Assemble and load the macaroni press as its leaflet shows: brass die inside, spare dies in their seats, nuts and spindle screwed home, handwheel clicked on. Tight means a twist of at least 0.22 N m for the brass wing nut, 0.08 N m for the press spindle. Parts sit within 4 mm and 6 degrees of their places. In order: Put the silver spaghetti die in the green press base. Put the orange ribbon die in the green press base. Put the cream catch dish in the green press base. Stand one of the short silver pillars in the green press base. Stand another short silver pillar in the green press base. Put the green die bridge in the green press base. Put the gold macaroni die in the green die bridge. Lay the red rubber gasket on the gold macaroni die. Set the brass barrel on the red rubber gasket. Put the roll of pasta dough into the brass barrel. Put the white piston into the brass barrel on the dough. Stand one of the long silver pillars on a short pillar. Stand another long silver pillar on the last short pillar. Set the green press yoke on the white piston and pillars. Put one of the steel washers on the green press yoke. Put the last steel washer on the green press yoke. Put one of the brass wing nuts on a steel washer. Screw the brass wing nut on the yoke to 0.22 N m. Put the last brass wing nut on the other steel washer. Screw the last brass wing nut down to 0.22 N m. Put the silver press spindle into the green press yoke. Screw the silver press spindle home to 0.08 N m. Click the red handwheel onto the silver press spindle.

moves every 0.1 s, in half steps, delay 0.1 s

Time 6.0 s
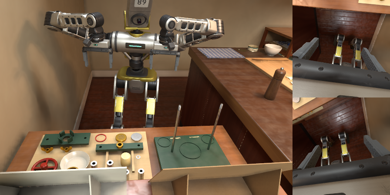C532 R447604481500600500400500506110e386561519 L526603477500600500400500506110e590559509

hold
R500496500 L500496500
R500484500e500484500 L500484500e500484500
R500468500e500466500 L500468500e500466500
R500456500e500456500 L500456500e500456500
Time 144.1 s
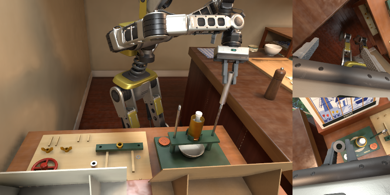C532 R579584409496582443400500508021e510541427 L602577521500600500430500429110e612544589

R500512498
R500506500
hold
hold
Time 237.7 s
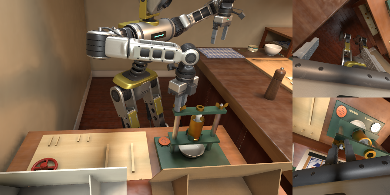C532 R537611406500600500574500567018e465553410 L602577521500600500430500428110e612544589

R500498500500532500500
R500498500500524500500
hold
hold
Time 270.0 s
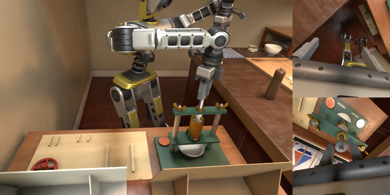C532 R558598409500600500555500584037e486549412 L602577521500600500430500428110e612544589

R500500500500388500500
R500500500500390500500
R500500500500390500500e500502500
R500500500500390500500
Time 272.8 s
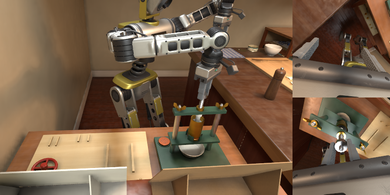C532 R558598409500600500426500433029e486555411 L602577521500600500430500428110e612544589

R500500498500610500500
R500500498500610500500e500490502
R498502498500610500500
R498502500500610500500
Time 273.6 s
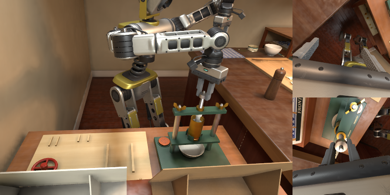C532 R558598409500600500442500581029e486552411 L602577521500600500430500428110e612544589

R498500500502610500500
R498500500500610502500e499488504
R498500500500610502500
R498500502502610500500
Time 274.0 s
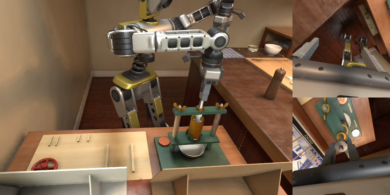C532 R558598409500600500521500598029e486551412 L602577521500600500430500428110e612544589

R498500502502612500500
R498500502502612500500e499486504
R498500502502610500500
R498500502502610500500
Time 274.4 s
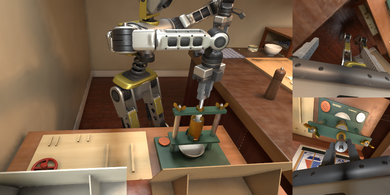C532 R558599409500600500587500549029e486548413 L602577520500600500430500428110e612544589

R498500502502610500500
R498500502502610500500
R500500502502610500500e501484506
R500500502500610500500
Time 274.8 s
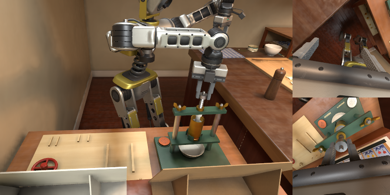C532 R558599409500600500595500469029e485546413 L602577520500600500430500428110e612544589

R500500502500610500500
R500500502500610500500
R500500502500586500500
R500500500500542500500
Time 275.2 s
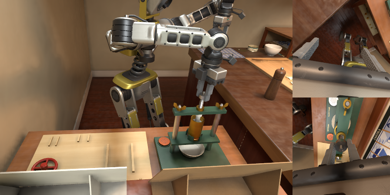C532 R557599409500600500541500409029e485543414 L602577520500600500430500429110e612544589

hold
hold
R500500500500498500510
R500500500500498500508
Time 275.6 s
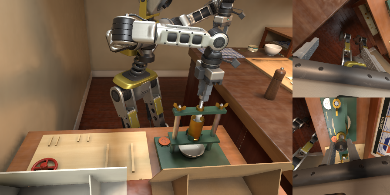C532 R557599409500600500523500403029e485543415 L602577521500600500430500429110e612544589

R500500500500492500500
R500500500500454500500
R500500500500412500500
R500500500500394500500
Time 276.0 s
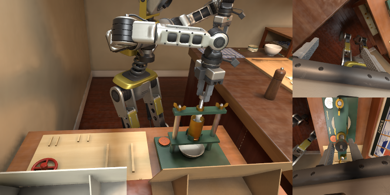C532 R558599409500600500538500407037e485543414 L602577521500600500430500428110e612544589

R500500500500390500500e501508496
R500500500500390500500
R500500500500390500500
R500500500500390500500
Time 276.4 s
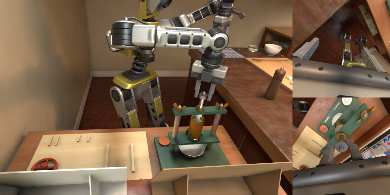C532 R558599409500600500593500464037e485546413 L602577521500600500430500428110e612544589

R500500498500390500500
R500500500500390500500
R500502500500390498500e498506498
R500500500500390498500
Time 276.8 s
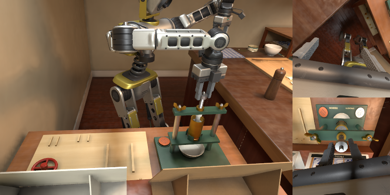C532 R558599409500600500589500545037e486549412 L602577521500600500430500428110e612544589

R500498500500390500500
R500500500500390500500
R500502500500388500500
R500500500500388500500
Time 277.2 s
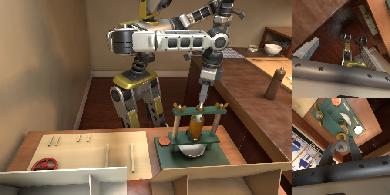C532 R558599409500600500526500597037e486551412 L602577521500600500430500428110e612544589

R500500500500390500500
R500500500500390498500e496502499
R500500500500390498500
R500500500500390500500
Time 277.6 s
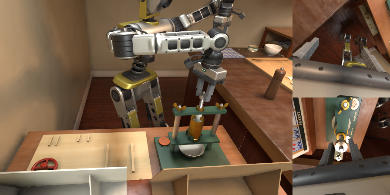C532 R557599409500600500437500578037e486553411 L602577521500600500430500428110e612544589

R500500500500390500500
R500500500500390500500
R500500500500390500500
R500500500500390500500
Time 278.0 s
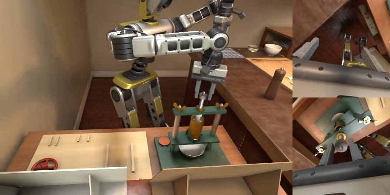C532 R557599409500600500401500516037e486554411 L602577521500600500430500429110e612544589

R500502500500390500500e500500500
R500500500500390500500
R500498500500390500500
R500500500500388500500
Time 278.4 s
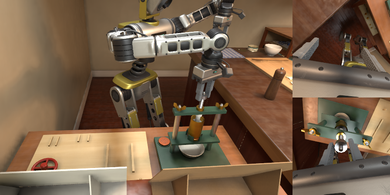C532 R557599409500600500422500437037e486555411 L602577521500600500430500429110e612544589

R500500500500396500500
R500502500500436500500
hold
R500500500
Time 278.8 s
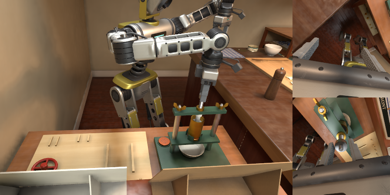C532 R557599409500600500480500402037e487557411 L602577521500600500430500429110e612544589

R500500500500500500485
hold
hold
R500500500
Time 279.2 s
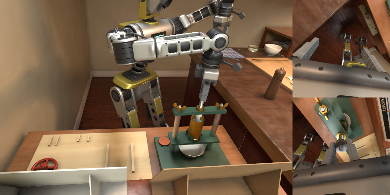C532 R557599409500600500482500402029e487557411 L602577521500600500430500428110e612544589

R500500500500508500500
R500500500500546500491
R500500500500588500500
R500500500500608500500e498488502
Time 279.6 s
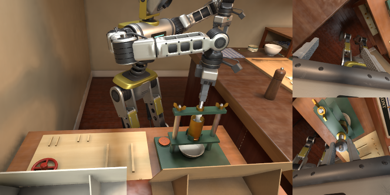C532 R558599409500600500459500409029e487557411 L602577521500600500430500428110e612544589

R500500500500610500500
R500500500500610500500
R500500500500610500500
R500500500500610500500
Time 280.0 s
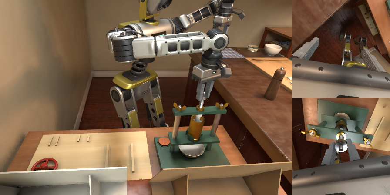C532 R558599409500600500409500460029e486555411 L602577521500600500430500428110e612544589

R498500500500610500500
R498500500500610500500e498488502
R498500500500612502500
R498500500500612502500
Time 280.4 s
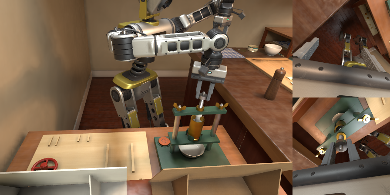C532 R558599409500600500413500550029e486553411 L602577521500600500430500428110e612544589

R498500500500610500500
R498500500500610500500
R498500500502610502500e499488504
R498500500502610500500
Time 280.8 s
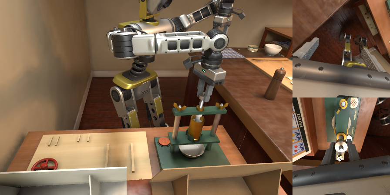C532 R558600409501600500469500595029e486553411 L602577521500600500430500428110e612544589

R498500500500610500500
R498500500502610502500
R498500502502610502500
R498500502500612500500
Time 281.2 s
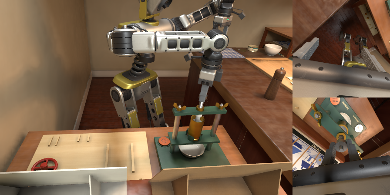C532 R558600409500600500550500587029e486551412 L602577521500600500430500428110e612544589

R498500502500612500500e497484504
R498500502500610500500
R498500502500610500500
R498500502502610500500
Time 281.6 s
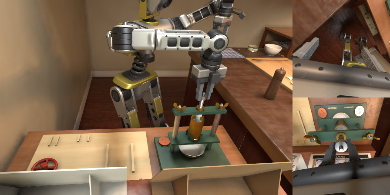C532 R558600409500600500598500520029e485548413 L602577520500600500430500429110e612544589

R500500502502610500500
R500500502500610500500
R500500502500610500500e501484506
R500500502502610500500
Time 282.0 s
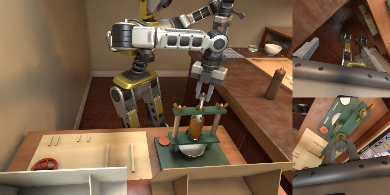C532 R558600409500600500581500441029e485546413 L602577520500600500430500429110e612544589

R500500502500602500500
R500500500500564500500
hold
R500500500500504500500
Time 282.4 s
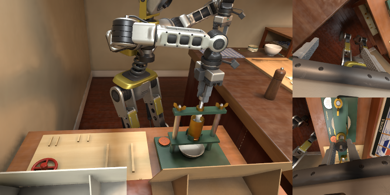C532 R557600409500600500525500403029e485544414 L602577520500600500430500428110e612544589

hold
hold
R500500500500500500510
R500500500500500500508
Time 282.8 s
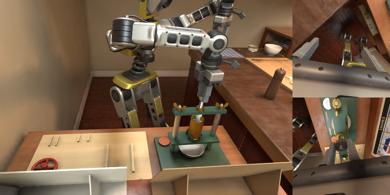C532 R557600409500600500523500403029e485544414 L602577521500600500430500428110e612544589

hold
hold
R500500500500492500500
R500500500500456500500
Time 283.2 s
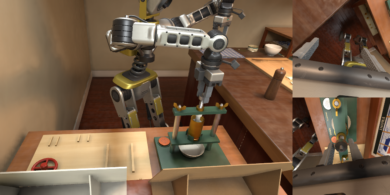C532 R558600409500600500524500403037e485544414 L602577521500600500430500429110e612544589

R500500500500416500500
R500500500500400500500
R500500500500396500500e500506498
R500500500500396500500
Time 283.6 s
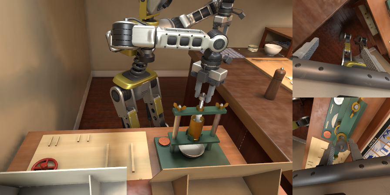C532 R558600409500600500575500434037e485546413 L602577521500600500430500428110e612544589

R500500500500396500500
R500500500500396500500
R498500500500396500500
R500500500500396500500
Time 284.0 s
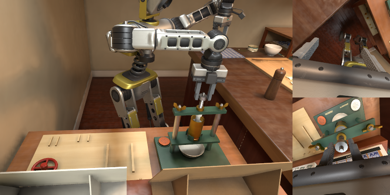C532 R558600409500600500600500508037e486548413 L602577520500600500430500428110e612544589

R500500500500396500500
R500500500500396500500e502506498
R500500500500396500500
R500500500500396498500
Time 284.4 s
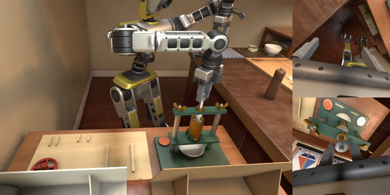C532 R557600409500600500557500582037e486550412 L602577521500600500430500428110e612544589

R500500500500396498500
R500500500500396500500
R500500500500396500500e502500500
R500500500500396500500
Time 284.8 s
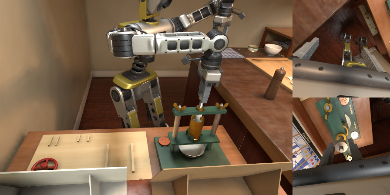C532 R557600409500600500492500600037e486552411 L602577521500600500430500429110e612544589

R500500500500396500500
R500502500500396500500
R500500500500396498500
R500500500500396500500
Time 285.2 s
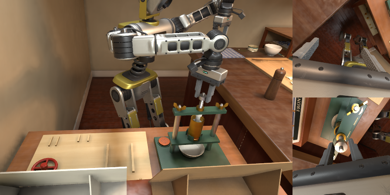C532 R557600409500600500423500564037e486553411 L602577521500600500430500428110e612544589

R500500500500404500500
R500500500500440500500
R500500500500478500500
hold
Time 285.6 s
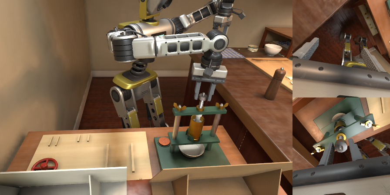C532 R557600409500600500401500513037e486555411 L602577521500600500430500428110e612544589

R500500500500500500485
hold
hold
hold
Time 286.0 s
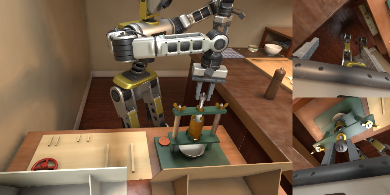C532 R558600409500600500401500512029e486555411 L602577521500600500430500428110e612544589

R498500500500508500500
R498500500500548500500
R500500500500588500490e500488502
R500500500500606500500
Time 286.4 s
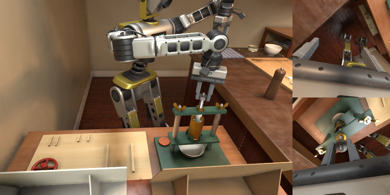C532 R558600409500600500407500536029e486555411 L602577521500600500430500428110e612544589

R498500500500610500500
R498500500500610500500
R498500500500610500500
R498500500500610500500e497486504
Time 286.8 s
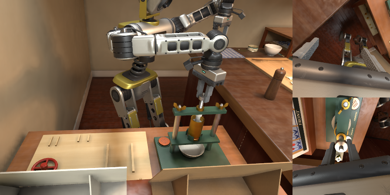C532 R558600409500600500464500593029e486553411 L602577521500600500430500428110e612544589

R500500500500610500500
R500500500500610500500
R498500500500610500500
R498500500502610500500
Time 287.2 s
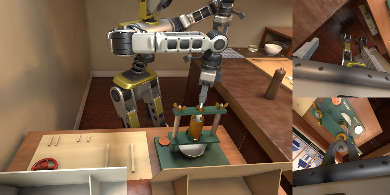C532 R558601409500600500554500584029e485551412 L602577521500600500430500428110e612544589

R498500500502610500500
R500500500500610500500e499486504
R500500500500610500500
R498500500500610500500
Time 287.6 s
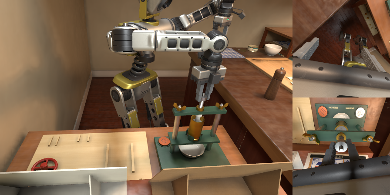C532 R558601409500600500596500527029e485549412 L602577520500600500430500429110e612544589

R498500500500610500500
R498500500502610500500
R498500500500610500500e501484506
R498500500500610500500
